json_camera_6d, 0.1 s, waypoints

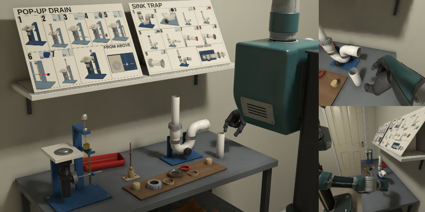R 304 108 1910, -48 87 -8, -56 -24 79, 30, tips 15 15 124, 15 78 125, 6 43 74, -10 40 66, -21 39 60. Base. Camera 757, 0 -96 -29
{"arm": {"position": [0.304, 0.108, 1.910], "rotation": [-0.673, -0.425, -0.606, -0.563, -0.238, 0.792], "gripper": 0.030, "thumb": [0.015, 0.015, 0.124], "index": [0.015, 0.078, 0.125], "middle": [0.006, 0.043, 0.074], "ring": [-0.010, 0.040, 0.066], "little": [-0.021, 0.039, 0.060]}, "base": [0.000, 0.000, 0.000]}

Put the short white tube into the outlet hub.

{"arm": {"position": [0.269, 0.130, 1.886], "rotation": [-0.675, -0.424, -0.604, -0.559, -0.241, 0.794], "gripper": 0.030, "thumb": [0.015, 0.015, 0.124], "index": [0.015, 0.079, 0.125], "middle": [0.006, 0.044, 0.074], "ring": [-0.010, 0.041, 0.066], "little": [-0.021, 0.039, 0.060]}, "base": [0.000, 0.000, 0.000]}
